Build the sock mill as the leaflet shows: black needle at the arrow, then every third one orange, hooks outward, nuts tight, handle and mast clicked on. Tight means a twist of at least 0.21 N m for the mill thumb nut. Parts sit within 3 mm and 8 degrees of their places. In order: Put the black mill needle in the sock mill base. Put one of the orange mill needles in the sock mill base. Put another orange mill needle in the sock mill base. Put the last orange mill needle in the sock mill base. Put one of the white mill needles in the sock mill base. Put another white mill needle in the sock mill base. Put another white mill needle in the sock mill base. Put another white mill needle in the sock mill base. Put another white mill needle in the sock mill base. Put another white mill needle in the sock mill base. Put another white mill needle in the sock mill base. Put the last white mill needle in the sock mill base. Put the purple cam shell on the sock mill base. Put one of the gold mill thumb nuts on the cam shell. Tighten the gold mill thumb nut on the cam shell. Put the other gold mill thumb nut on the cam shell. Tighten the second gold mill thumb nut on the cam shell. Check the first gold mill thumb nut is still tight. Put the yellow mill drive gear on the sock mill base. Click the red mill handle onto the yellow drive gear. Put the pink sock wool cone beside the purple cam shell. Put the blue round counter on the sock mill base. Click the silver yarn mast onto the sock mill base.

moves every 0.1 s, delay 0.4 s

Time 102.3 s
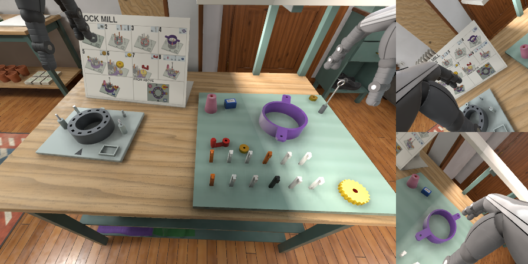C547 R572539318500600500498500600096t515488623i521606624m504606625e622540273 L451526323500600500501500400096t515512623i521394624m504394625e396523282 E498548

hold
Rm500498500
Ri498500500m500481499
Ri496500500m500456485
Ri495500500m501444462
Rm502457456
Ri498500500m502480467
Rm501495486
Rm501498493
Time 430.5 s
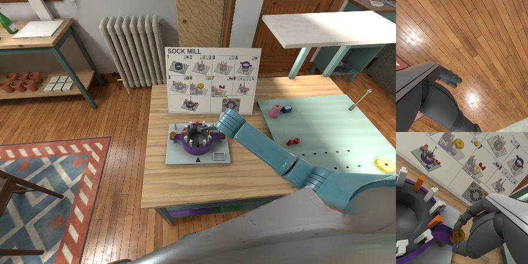C555 R524644350500600500522500598010t508529624i521564625m506545570e576605280 L439697124516524404518404479096t515512623i521394624m504394625e444591155 E479554

Rt500498499i501503499
Rt492499500i507501500
Rt486503500i513497500
Rt484507500i515493500
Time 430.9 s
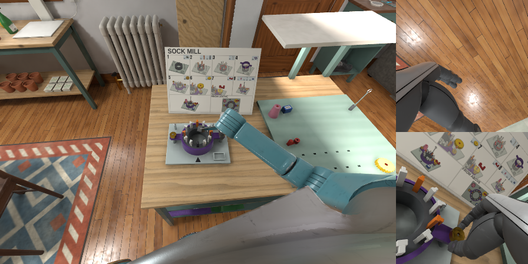C555 R524644351500600500522500598014t515527625i515566625m506545570e576605280 L439697124516524404518404479096t515512623i521394624m504394625e444591155 E479554

Rt489508500i510492500
Rt498509500i503492500
Rt505510500i496491499
Rt508510499i494490498
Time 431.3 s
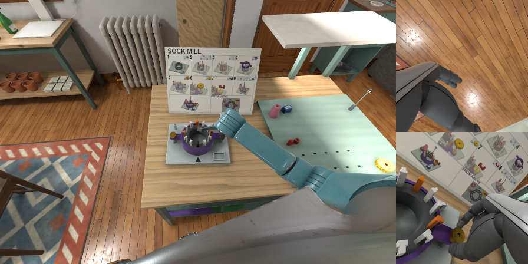C555 R524644351500600500522500598016t509525624i521568625m506545570e576605280 L440697124516524404518404479096t515512623i521394624m504394625e444591155 E479554

Rt508507500i495493498
Rt508506499
Rt510506499i495494497
Rt511506498i494494497
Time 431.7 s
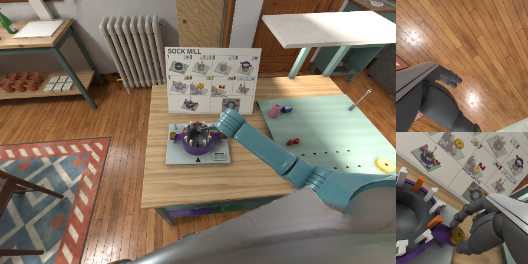C555 R524644350500600500522500598004t500534624i530559625m506545570e576605280 L439697124516524404518404479096t515512623i521394624m504394625e444591155 E479554

Rt512506498i493495497
Rt512507498i492494497
Rt512508497i493493497
Rt511509497i494492497
Ri497491498
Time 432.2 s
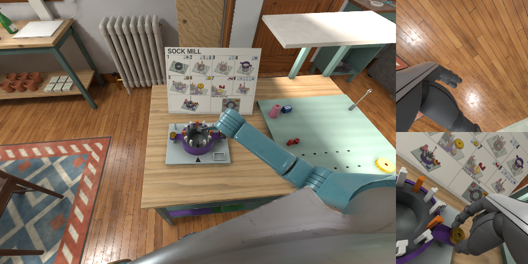C555 R524644351500600500522500598006t503532624i526561625m506545570e576605280 L439697124516524404518404479096t515512623i521394624m504394625e444591155 E479554

Rt505500500i498501500
Rt503497500i499503500
Ri499504500
Rt496498500i504502500
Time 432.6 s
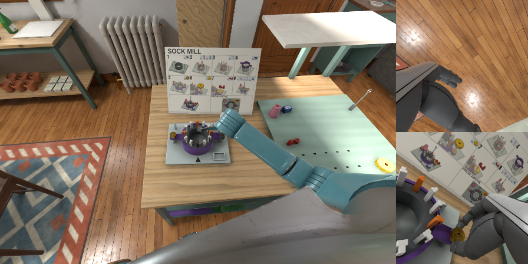C555 R524644350500600500522500598012t512528624i517565625m506545570e576605280 L439697124516524404518404479096t515512623i521394624m504394625e444591155 E479554

Rt488501500i511499500
Rt483506500i515494500
Rt485508500i513493500
Rt494509499i506492499
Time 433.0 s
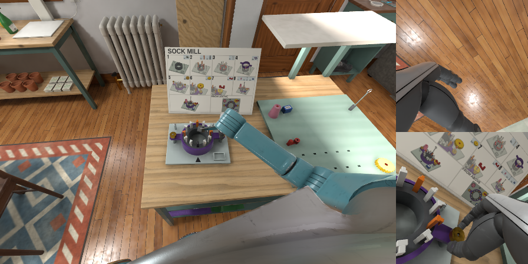C555 R524644351500600501522500598016t516525624i515568625m506545570e576605280 L439697124516524404518404479096t515512623i521394624m504394625e444591155 E479554

Rt503510499i499491498
Rt508511499i494490498
Rt509506500
Rt509505500
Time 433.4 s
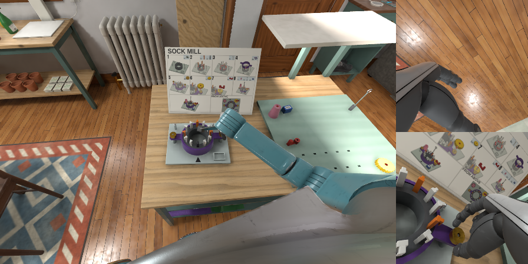C555 R524644351500600500522500598011t500529625i529564626m506545570e576605280 L439697124516524404518404479096t515512623i521394624m504394625e444591155 E479554

Rt509505499i495494497
R500501500t510505498i494495497
Rt510506498i493495497
Rt511506498i493494497
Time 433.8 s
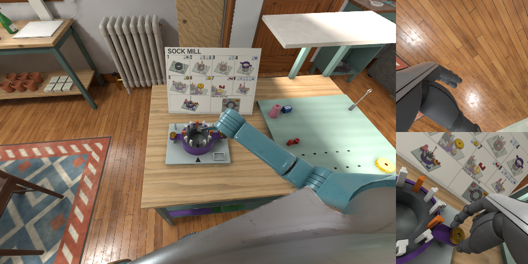C555 R524644350500600500522500598002t501535624i529559625m506545570e576605280 L439697124516524404518404479096t515512623i521394624m504394625e444591155 E479554

Rt511507498i493493498
Rt511508498i494492498
hold
Rt505500500i498500500
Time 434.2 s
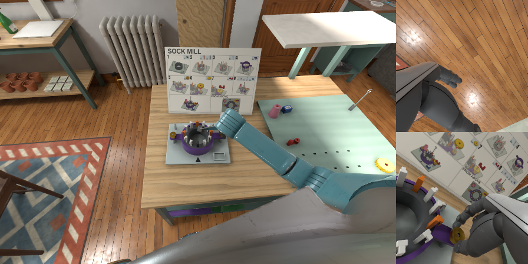C555 R524644351500600501522500598007t505531624i524562625m506545570e576605280 L439697124516524404518404479096t515512623i521394624m504394625e444591155 E479554

Rt503497500i499503500
Rt502496500i499505500
Rt498497499i502504499
Rt491499499i509501499
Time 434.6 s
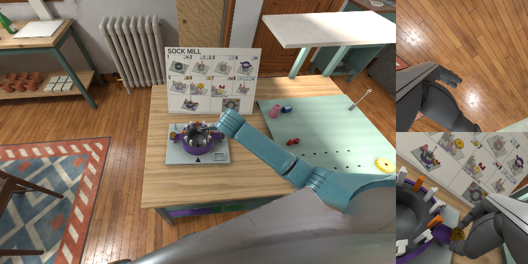C555 R524644351500600500522500598011t514529625i516565625m506545570e576605280 L439697124516524404518404479096t515512623i521394624m504394625e444591155 E479554

Rt485504500i514496500
Rt484507500i514493500
Rt490509500i508492500
Rt499510499i501491499
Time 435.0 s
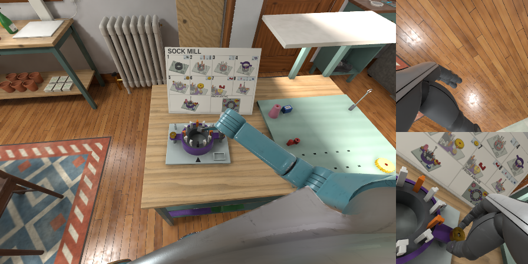C555 R524644350500600500522500598017t516525625i515569625m506545570e576605280 L440697124516524404518404479096t515512623i521394624m504394625e444591155 E479554

Rt506511499i496490498
Rt508510499i494490498
Rt508505500i495494498
Rt508505500
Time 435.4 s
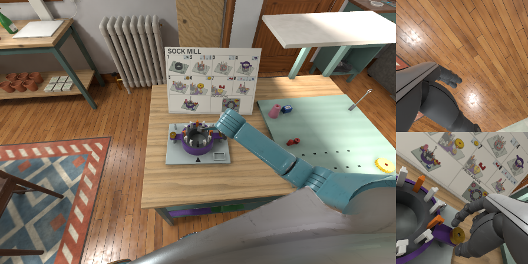C555 R524644350500600500522500598009t499530624i531563625m506545570e576605280 L439697124516524404518404479096t515512623i521394624m504394625e444591155 E479554

Rt510504499i495495497
Rt511505499i494495498
Rt512505498i493495497
Rt512506498i493494498
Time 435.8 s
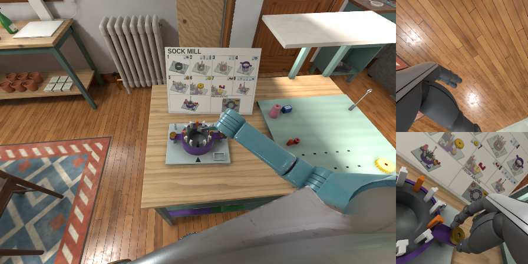C555 R524644351500600500522500598002t501535624i528559625m506545570e576605280 L439697124516524404518404479096t515512623i521394624m504394625e444591155 E479554

Rt511508497i493493497
Rt510509498
Ri497491498
Rt504499500i498502500
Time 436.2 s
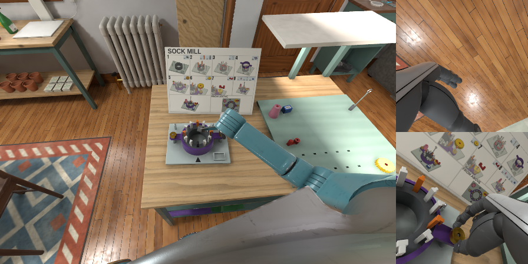C555 R524644351500600500522500598007t506531625i524562625m506545570e576605280 L439697124516524404518404479096t515512623i521394624m504394625e444591155 E479554

Rt503496499i499505500
Rt501496499
Rt495498500i506502500
Rt487502500i512498500
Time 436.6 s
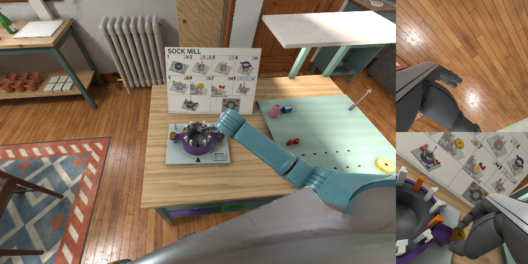C555 R524644350500600500522500598012t514528625i516565625m506545570e576605280 L439697124516524404518404479096t515512623i521394624m504394625e444591155 E479554

Rt483507500i515494500
Rt487509500i511492500
Rt495509500i504492499
Rt504510499i498490498
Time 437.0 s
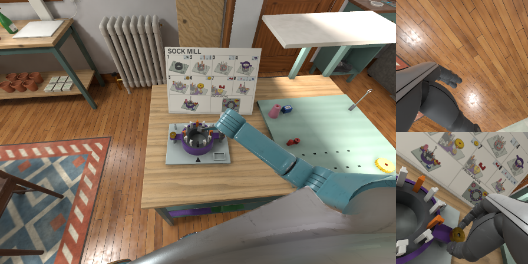C555 R524644350500600500522500598017t515524624i516569625m506545570e576605280 L440697124516524404518404479096t515512623i521394624m504394625e444591155 E479554

Rt508510499i494490498
Rt509506500i495493499
Ri495494498
Rt509505499i495494497
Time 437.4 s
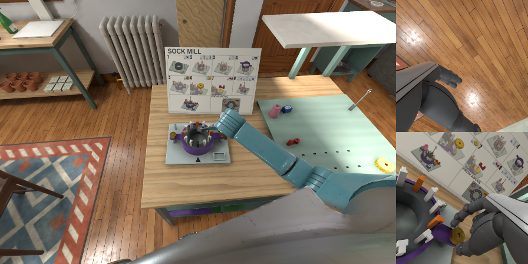C555 R524644350500600500522500598006t499532625i531561625m506545570e576605280 L440697124516524404518404479096t515512623i521394624m504394625e444591155 E479554

Rt510505498i494495497
Rt512505498i494495497
Rt512506498i493494497
R500500500t512508498i493493498
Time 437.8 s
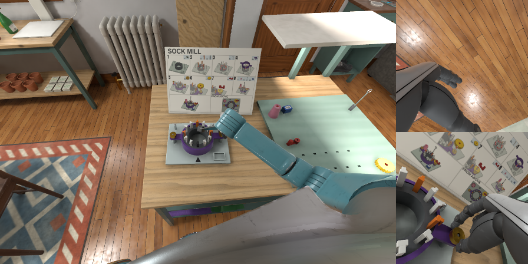C555 R524644351500600501522500598003t501534625i528559626m506545570e576605280 L439697124516524404518404479096t515512623i521394624m504394625e444591155 E479554

Rt511509498i494492498
Rt510510498
Rt506500500i498500500
Rt504498499i499503499
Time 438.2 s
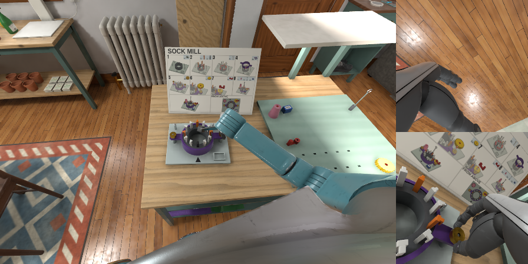C555 R524644350500600500522500598009t507530624i522563625m506545570e576605280 L439697124516524404518404479096t515512623i521394624m504394625e444591155 E479554

Rt502497499i499504499
Rt497498499i503503499
Rt490500500i510500500
Rt484505500i515495500
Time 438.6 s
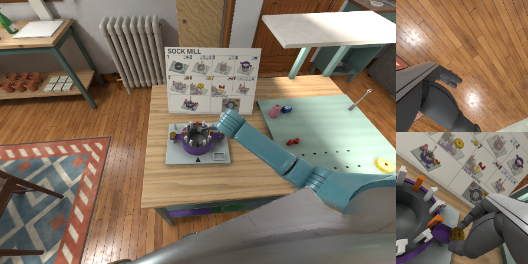C555 R524644351500600500522500598013t515527625i515566626m506545570e576605280 L439697124516524404518404479096t515512623i521394624m504394625e444591155 E479554

Rt485508500i514492500
Rt492509500i507492500
Rt501510499i499491499
Rt507510499i495490498
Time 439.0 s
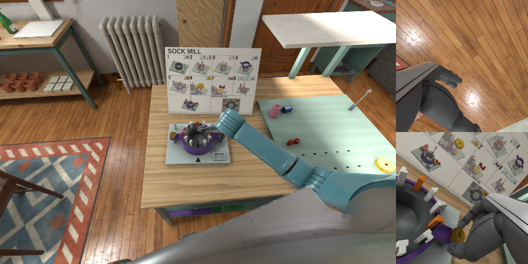C555 R524644351500600500522500598017t513525624i518569625m506545570e576605280 L440697124516524404518404479096t515512623i521394624m504394625e444591155 E479554

Rt509507500i494492498
hold
Rt509506500i495494498
Rt510506499i495494498
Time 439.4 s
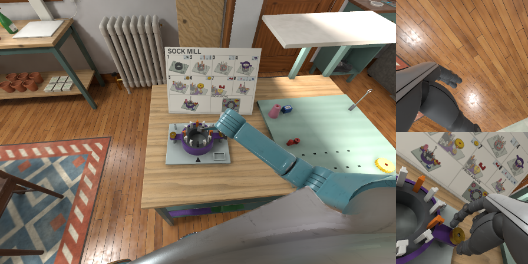C555 R524644351500600500522500598004t499533624i531560625m506545570e576605280 L440697124516524404518404479096t515512623i521394624m504394625e444591155 E479554

Rt511506498i493494497
Rt512507497i493494497
Rt512508497i493493497
Rt511509497i494492497
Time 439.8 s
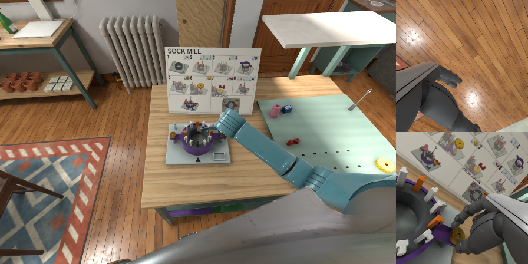C555 R524644351500600500522500598005t502533625i528560625m506545570e576605280 L440697124516524404518404479096t515512623i521394624m504394625e444591155 E479554

Rt509510497
Rt505501500i497500500
Rt503498500i498503500
Rt502496500i498505500
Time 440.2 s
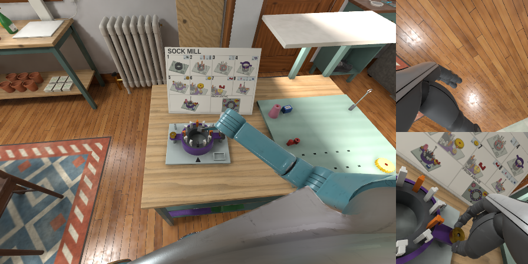C555 R524644351500600500522500598010t509529624i521564625m506545570e576605280 L439697124516524404518404479096t515512623i521394624m504394625e444591155 E479554

Rt500497500i501504500
Rt493499500i507501500
Rt486503500i513497500
Rt484507500i515493500
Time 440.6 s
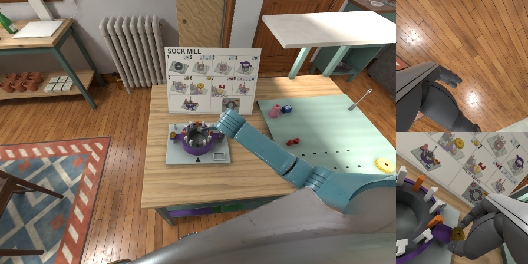C555 R524644351500600500522500598013t515527625i516566625m506545570e576605280 L439697124516524404518404479096t515512623i521394624m504394625e444591155 E479554

Rt489509499i510492499
Rt497509499i502491499
Rt505510499i496490498
Rt507510499i494490498
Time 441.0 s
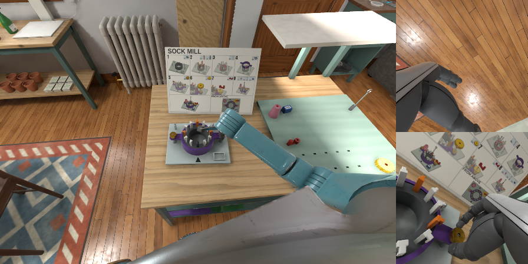C555 R524644351500600500522500598017t510525625i522568625m506545570e576605280 L439697124516524404518404479096t515512623i521394624m504394625e444591155 E479554

Rt508506500i495494498
Rt508505500
Rt509505499i495495498
Rt510505499i494495498
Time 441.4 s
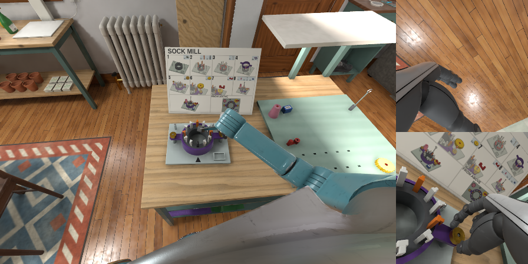C555 R524644351500600500522500598003t500534624i530559625m506545570e576605280 L439697124516524404518404479096t515512623i521394624m504394625e444591155 E479554

Rt511505498i493495497
Rt512506498i493494497
Rt512508497i494493497
Ri495492498
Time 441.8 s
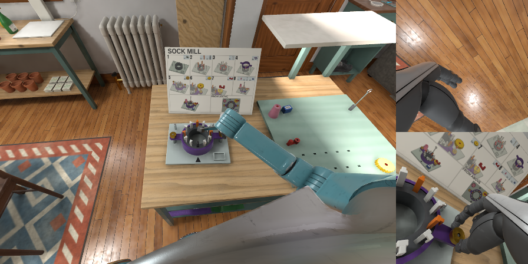C555 R524644351500600500522500598004t503533625i527560625m506545570e576605280 L440697124516524404518404479096t515512623i521394624m504394625e444591155 E479554

Rt508510497
Rt504499500i498502500
Rt503496500i499504500
Rt501496500i499505500
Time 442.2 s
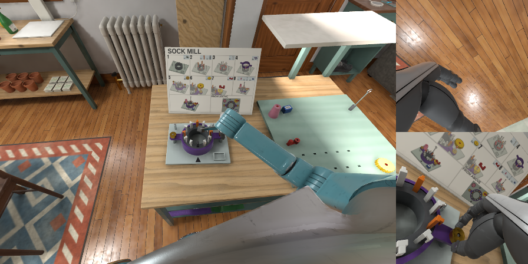C555 R524644351500600500522500598010t511529625i519564625m506545570e576605280 L439697124516524404518404479096t515512623i521394624m504394625e444591155 E479554

Rt495498500i504503500
Rt488501500i511499500
Rt483506500i515494500
Rt486508500i514493500
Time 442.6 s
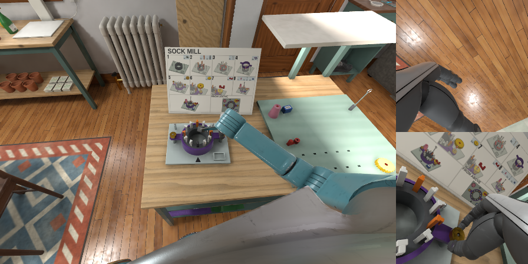C555 R524644351500600500522500598014t516527625i515566625m506545570e576605280 L439697124516524404518404479096t515512623i521394624m504394625e444591155 E479554

Rt494509499i506492499
Rt503510499i498491498
Rt508510499i494490498
Rt509506500
